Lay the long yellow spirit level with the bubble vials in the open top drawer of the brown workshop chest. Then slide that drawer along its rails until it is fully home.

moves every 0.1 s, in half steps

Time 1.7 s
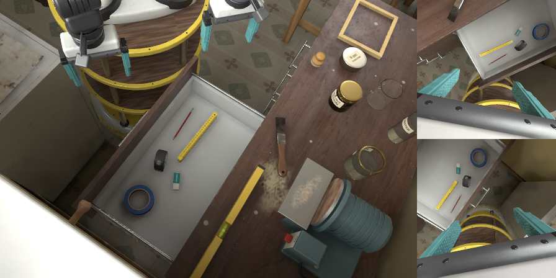C567 R453680362500600500405500470110e415586437 L530672387500600500405500470110e514585472

R500498502 L500498502
L502504490498504500500
L507514471494508501500
L515526446490514502500
L520536424484520501497
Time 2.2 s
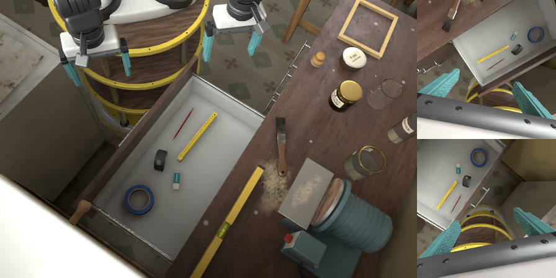C567 R453680362500600500405500470110e415586437 L532676378499600495403497478110e515586467

L522542410482522501500
L523542406480524501491
L523542404479524503500
L525544405479524503484
L525544405479524503500
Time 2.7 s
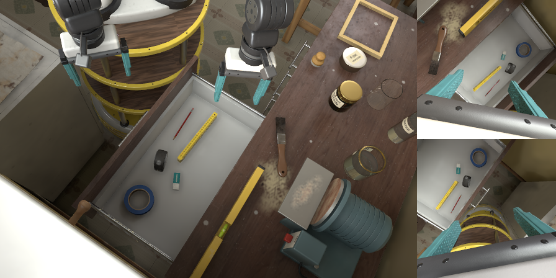C567 R453680362500600500405500470110e415586437 L538688352493597479400493501094e521592450

L523542404480524501494
L521542404478526501500
L521542404477526503494
L523544406479524503500
L521544406479524503494
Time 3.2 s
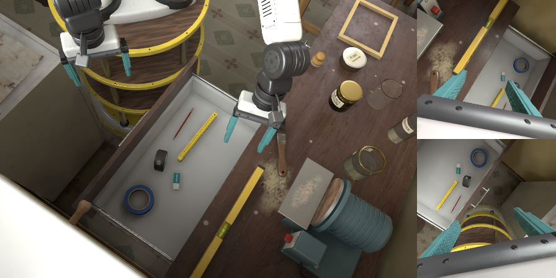C567 R453680362500600500405500470110e415586438 L544701325484592464404493526076e532606432

L517546405477524503500
L512550409477524503494
L508554410479524503500
L501558413479524503500
R498500502 L494564420482522501500
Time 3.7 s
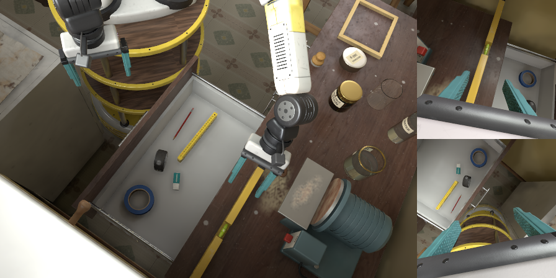C567 R453680362500600500405500470110e415586438 L547716301472584453412497548070e544628416

L489566429486516502500
L484556445490510500500
L485542463494504499497
L489522482
L495508495
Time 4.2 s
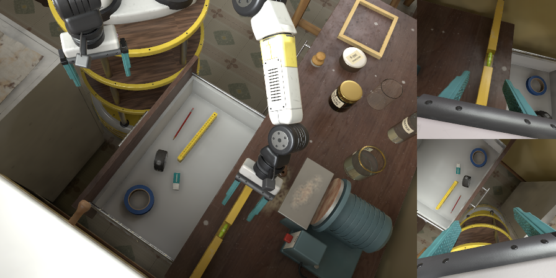C567 R453680362500600500405500470110e415586438 L544728290468581451416500554070e545646405

hold
hold
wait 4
L499496504
hold
L497496504
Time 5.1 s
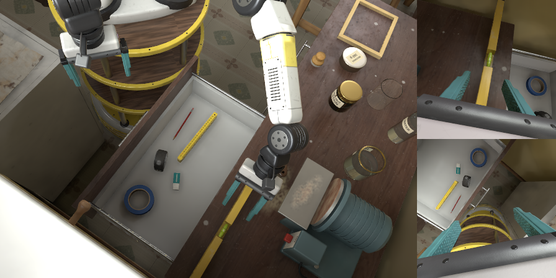C567 R453680362500600500405500470110e415586438 L544728290469581451416500554067e545646406

hold
hold
L498500500500500500493
L493516491
L487536480500500500484
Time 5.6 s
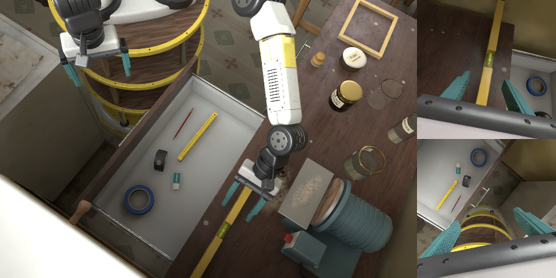C567 R453680362500600500405500470110e415586438 L543729289469581451416500554067e545647405

L480550471
L479554468498498500495
L482544475
L488528484
L495512493500500500500
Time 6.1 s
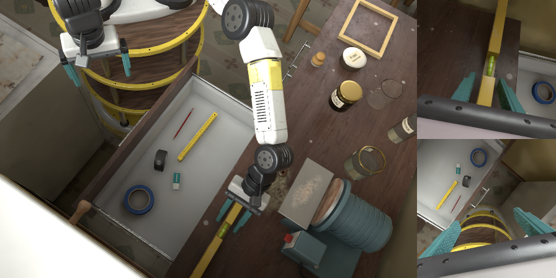C567 R453680362500600500405500470110e415586438 L539741281469581450415500553046e541660398

hold
hold
L500498502500500500460
L500498502500500500460
L498498502500500500460
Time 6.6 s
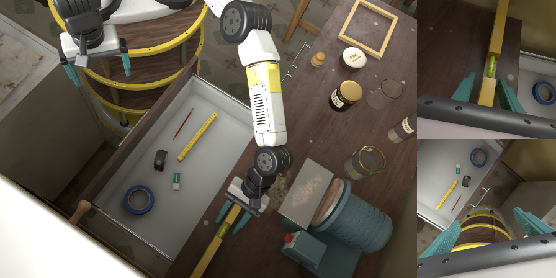C567 R453680362500600500405500470110e415586438 L538742281469581451415500553045e540662397

L498498502498500500460
L499498504498500500477
L499498504
hold
hold
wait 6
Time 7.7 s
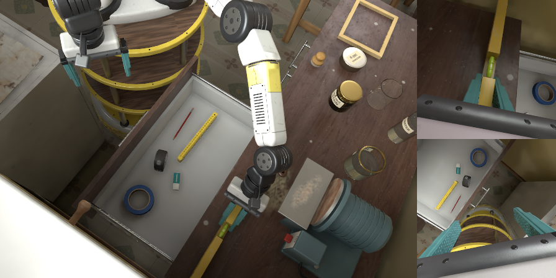C567 R453680362500600500405500470110e415586438 L538742281469581450415500553022e540661397

L499478504
L498456512
R499498504 L491438535
L482440566
L476460591500498502500
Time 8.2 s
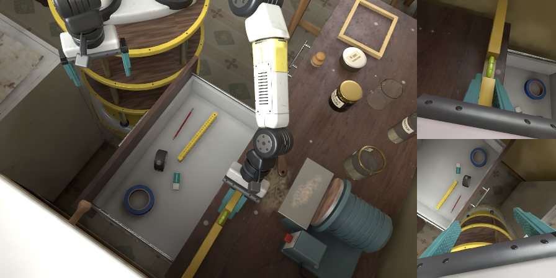C567 R453680362500600500405500470110e415586438 L536731291469581450415501553022e543646404

L472484605
L469496609
L469496609
L469496609
L469502607500500500500
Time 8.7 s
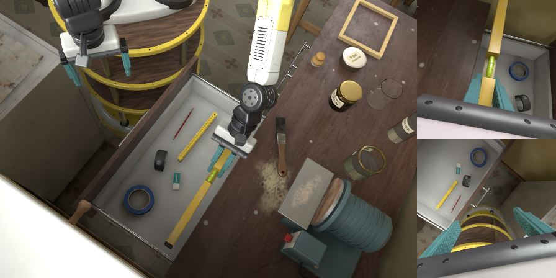C567 R453680362500600501405500470110e415586438 L529731317469581449415500552022e549624424

L471522595
L476542577
L487548547
L495542519
L497522506
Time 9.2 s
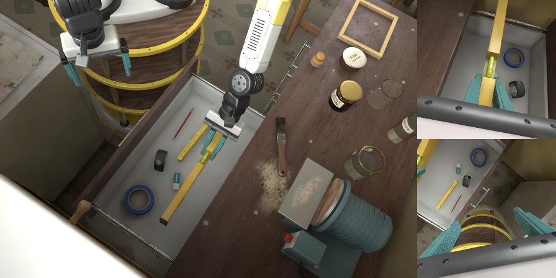C567 R453680362500600500405500470110e415586437 L524742334469581450415500552022e555624430

hold
hold
hold
L500516500
L500538500
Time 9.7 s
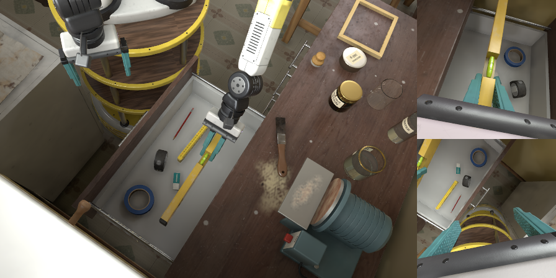C567 R453680362500600500405500470110e415586438 L524745334470581450415500552022e556625429

L500562502
L500578502
L500590502
L500594502
L500594502
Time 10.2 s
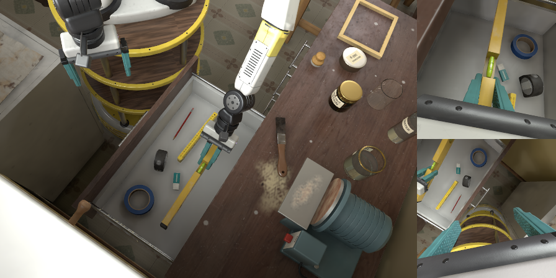C567 R453680362500600500405500470110e415586438 L524769333469581450415500552022e563644421

L500592502
L498590502
L498582502
L500562502
L500542502
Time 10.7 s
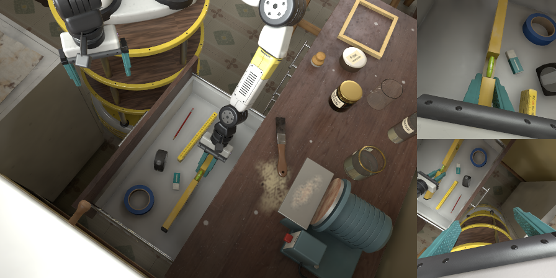C567 R453680362500600500405500470110e415586438 L524791333469581450415500552022e567665416

L500528502
L500518502
L500508502
hold
hold
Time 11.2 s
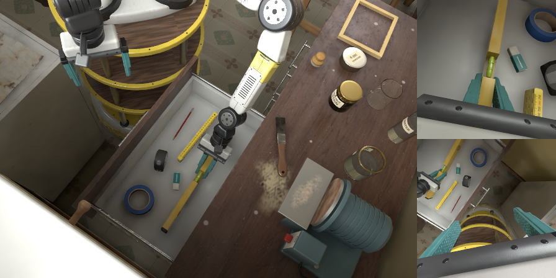C567 R453680362500600500405500470110e415586438 L524795333469581449415500552022e568670416

L500506502500498500520
hold
hold
hold
hold
hold
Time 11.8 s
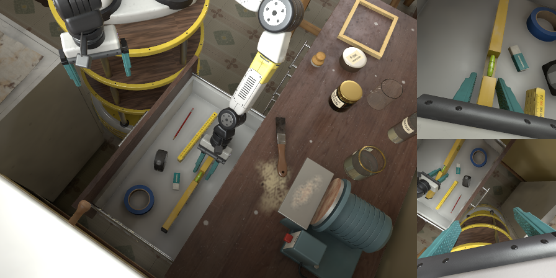C567 R453680362500600500405500470110e415586437 L524796333469581449414500552042e568671416

L498486502
L500468502
L500442502
L498418502
R496510501498498498500 L498400502
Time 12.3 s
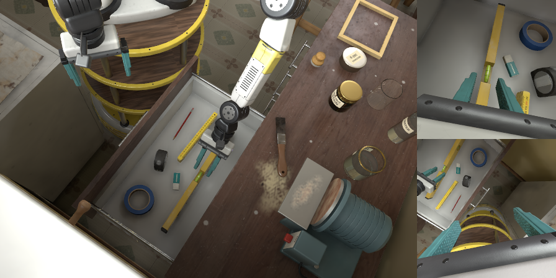C567 R453681362500600500405500470110e415586438 L524781333470581449414500551042e567660418

R492530501495492495500 L500392502
R488554502489486492487 L500390502
R484576501485482490500 L500390500
R481590503484478487466 L500390502
R481596503482476487500 L500390502e465416531
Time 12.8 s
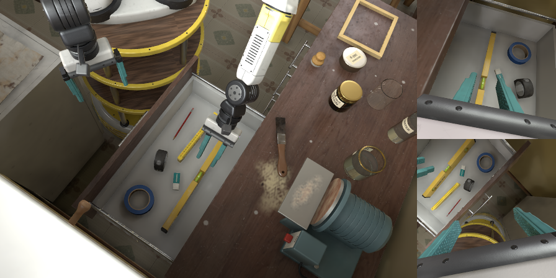C567 R450700362510599490411504454100e413586439 L524751334470581449414500551042e560634425

R481598503482476485460 L505390507e464420537
R481600503482476485467 L514392516
R484594501482478487466 L524404526
R488584502484480487500 L532420531
R490576500486480488479 L537434536
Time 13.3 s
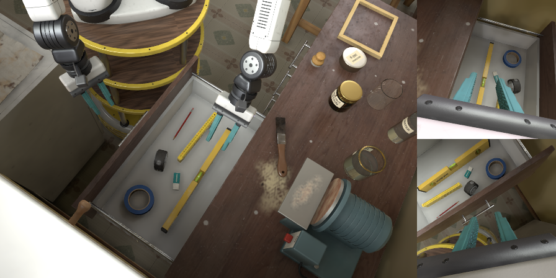C567 R446726362525594478423506436026e411589428 L530726339470581449414500551042e553614440

R490566500487484492500 L535450538
R492556499489486494500 L535464536
R498550500489486492500 L535470534
R498554498489486490485 L539474538
R503570494487484490500e384598425 L553472553
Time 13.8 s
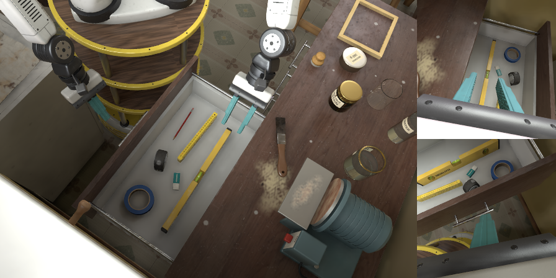C567 R445742361536589473434504425000e391602411 L541716350470581449414500551042e554608453

R510588489484478487500e371632417 L567474567
R518590487482478485500e384648423 L572476572
R527582484484480487500e414642438 L568478569
R524562486489488492500e459602453 L554484555
R518542491496496497500e493558465 L537490536
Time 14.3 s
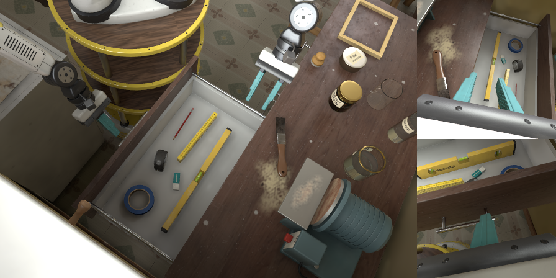C567 R450762357548582469446500416000e365636393 L557711365470581449414500551042e556605469

R510520498 L519494519
hold
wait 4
L500500502
hold
L500500500
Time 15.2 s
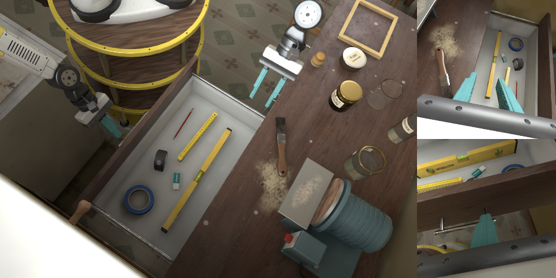C567 R451765357548582469447500415000e366639391 L560711367470581449414500551042e556605470

hold
hold
hold
R513498494
R527498484
R536498479
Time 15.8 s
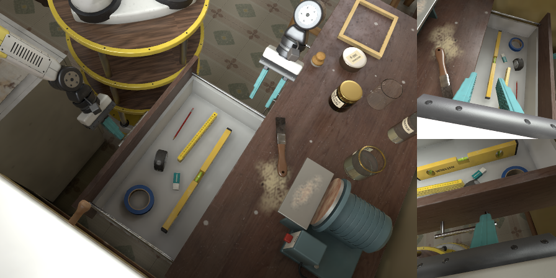C567 R454765355548582469446500416000e369639388 L560711367470581449414500551042e556605470

R540498478
R547498473
R554498468
R572498456
R581498450
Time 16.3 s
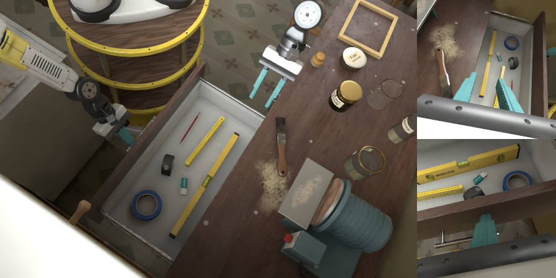C567 R467765346548582470446500416000e383638380 L560711367470581449414500551042e556605470

R589496447
R589496445e586508467
R591496445
R589496445
R589496447
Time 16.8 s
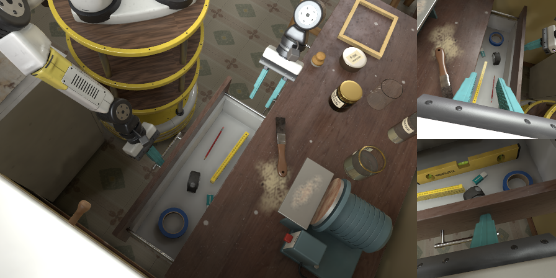C567 R489765333548582470447500415000e409639372 L560711367470581449414500551042e556605470

R589496447
R589496445
R589496445
R587496447
R583496450
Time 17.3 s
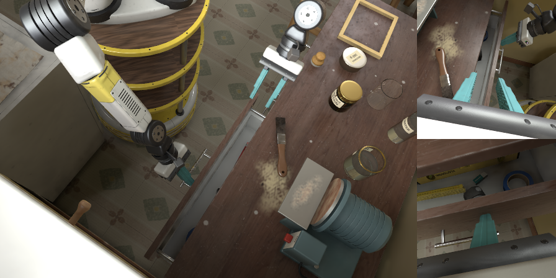C567 R516765316548582470447501415000e439640372 L560711367470581449414500551042e556605470

R574496455
R560496463
R545496473
R531498481498500500500
R523498483
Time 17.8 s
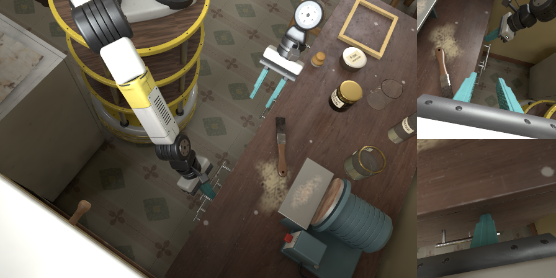C567 R532764307549582470447500415000e458646375 L560711367470581449414500551042e556605470

R516500486
R509498493
hold
hold
R491488505498500498510 L498498502
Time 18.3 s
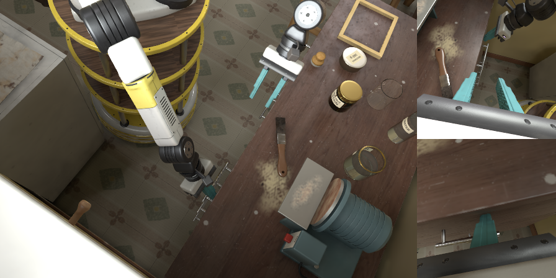C567 R533764306548583470447500415000e461647376 L560711367470581449414500551042e556605470

R473478516498500498538
R444466532
R428456544498500500540
R424452547500500500540 L498498502
R428456546500500500540
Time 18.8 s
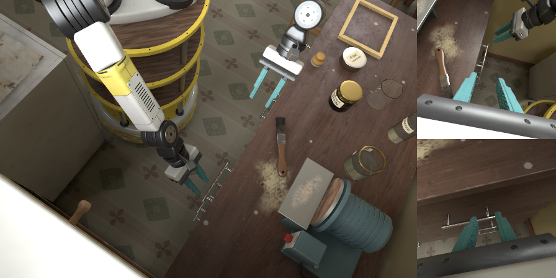C567 R520755314548582469447499415044e444633376 L560711367469581449414500551042e556605470

R444466536500500500536
R461478526
R479488515 L498498502
hold
hold
